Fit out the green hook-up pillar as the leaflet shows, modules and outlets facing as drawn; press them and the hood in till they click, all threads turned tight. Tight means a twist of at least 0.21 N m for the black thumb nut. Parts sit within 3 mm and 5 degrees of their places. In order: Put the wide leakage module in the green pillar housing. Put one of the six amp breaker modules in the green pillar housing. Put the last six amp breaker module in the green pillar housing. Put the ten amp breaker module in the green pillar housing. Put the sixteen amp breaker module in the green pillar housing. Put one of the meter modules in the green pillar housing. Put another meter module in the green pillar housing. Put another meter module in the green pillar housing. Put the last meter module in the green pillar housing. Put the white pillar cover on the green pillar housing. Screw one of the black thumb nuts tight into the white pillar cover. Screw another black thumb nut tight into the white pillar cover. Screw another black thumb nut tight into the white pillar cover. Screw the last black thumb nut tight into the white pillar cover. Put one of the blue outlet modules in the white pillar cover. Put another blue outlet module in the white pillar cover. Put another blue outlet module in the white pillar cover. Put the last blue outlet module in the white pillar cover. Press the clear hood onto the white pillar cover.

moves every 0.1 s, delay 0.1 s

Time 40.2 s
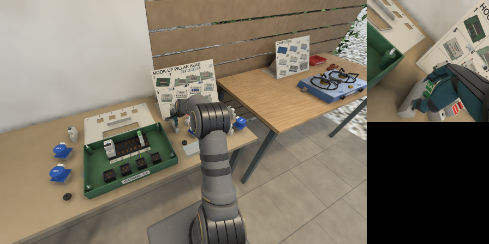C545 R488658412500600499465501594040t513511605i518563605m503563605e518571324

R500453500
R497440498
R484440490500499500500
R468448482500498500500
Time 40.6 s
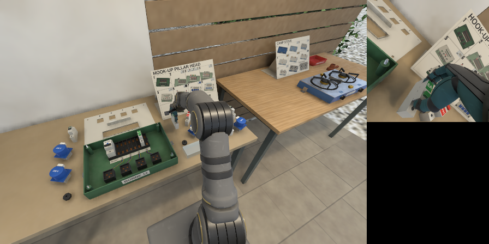C545 R488644412500600500465500594040t513511605i518563605m503563605e518565318

R453464473
R444477468500498500500
R439488465500498500500
R437494464500498500500
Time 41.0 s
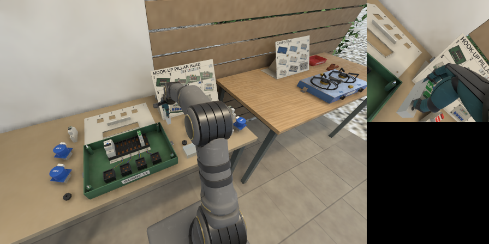C545 R476633405500600500463500593040t513511605i518563605m503563605e514561312

R436497464500498500500
R436498464499498500500
R436499464499498500500
R437499464500498500500
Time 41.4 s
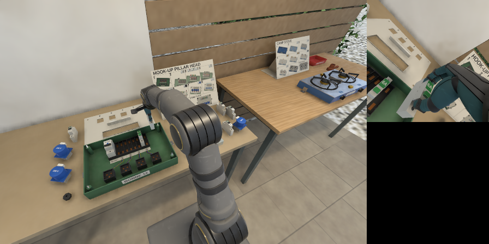C545 R456631393500600500461500592040t513511605i518563605m503563605e506560306

R436500463500497500500
R438501465
R447504470
R460506477500499501500
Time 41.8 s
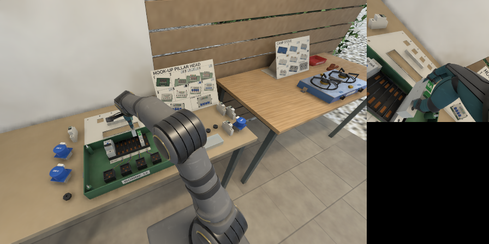C545 R435631382500600499459501591040t513511605i518563605m503563605e498562303

R476505485500499501500
R488503493
hold
hold
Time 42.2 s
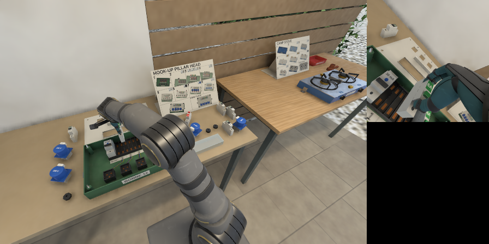C545 R425633375500600499458500591040t513511605i518563605m503563605e494564302

hold
R501499500
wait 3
R502499501
hold
hold
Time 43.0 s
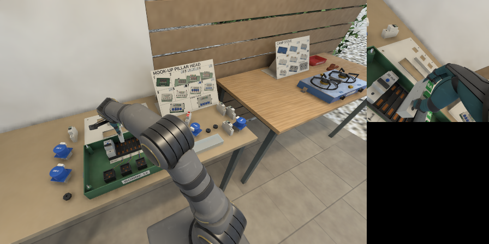C545 R425633375500600499458500591040t513511605i518563605m503563605e494564302

hold
hold
R501506500500500499500
R501515501499501498500
R500528501
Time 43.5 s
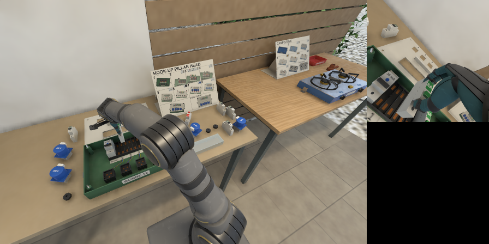C545 R425634375500600499458501591040t513511605i518563605m503563605e493564302

R500535501
R501536500
R501531500
R501524500
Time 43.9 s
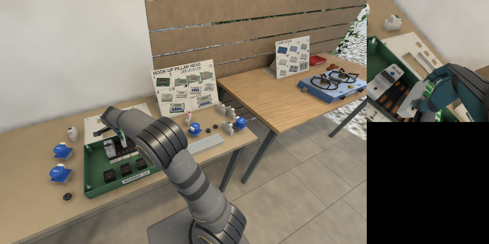C545 R425645375502600499458502591040t513511605i518563605m503563605e490567303

R501517500
R501510500
hold
hold
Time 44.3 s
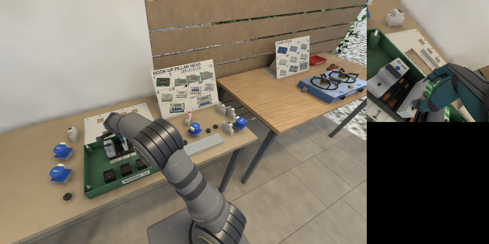C545 R425650375502600499458502591040t513511605i518563605m503563605e488568304

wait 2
R501500501
R501503501
R501505501
R501507501
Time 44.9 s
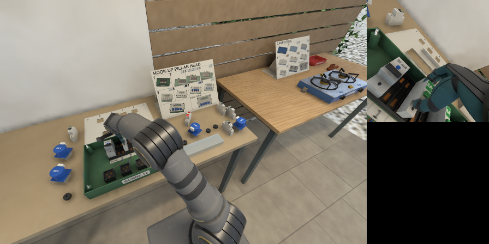C545 R425651375502600499458502591040t513511605i518563605m503563605e488569304

R500507501
R500507500
R501507500
R501508500
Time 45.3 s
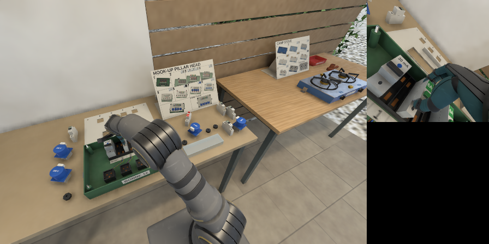C545 R425653376501600499458502591040t513511605i518563605m503563605e487570304

R501509501
R501510500
R501512500
R501513500500500500500
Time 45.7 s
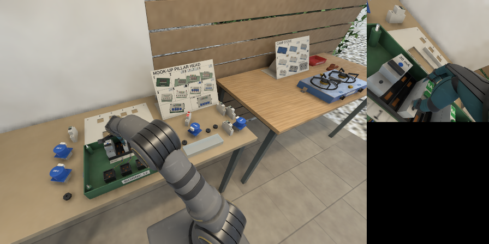C545 R425654376501600499458501591039t513511605i518562605m503563605e486570305

R501513500i498485497m501493499
R501511501
hold
hold
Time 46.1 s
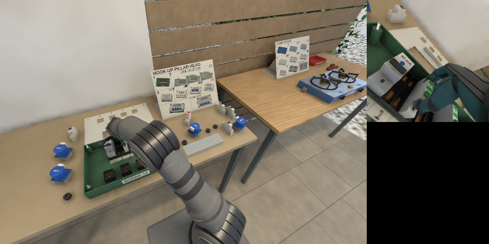C545 R424656376501600500458501591039t512511605i517562605m504563605e486571305

hold
R502505501
R502502501
R501499501
R501497501
R501497501
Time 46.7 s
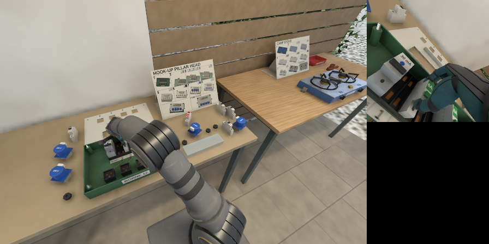C545 R425655376501600499458501591040t513511605i517562605m504563605e486570305

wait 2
R501499501t501518497i500489497m500495498
R501500501t500506499i500496499m500498499
Rt500499500i500501500m500501500
R501499501t500499500i500501500m500501500
R501496500t500499500i500502500m500502500
R501491500t500499500i500503500m500503500
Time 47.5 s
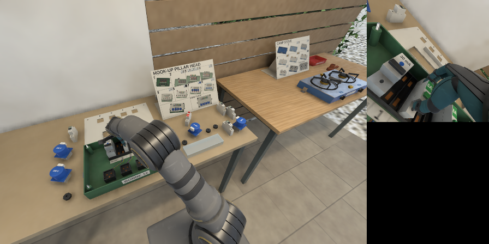C545 R425655376501600499458501591043t513508605i517564605m504564605e487570304

R501481500t500495500i500507500m500507500
R501474500t500492500i500510500m500510500
R501477500t500495500m500508500
Rt500499500
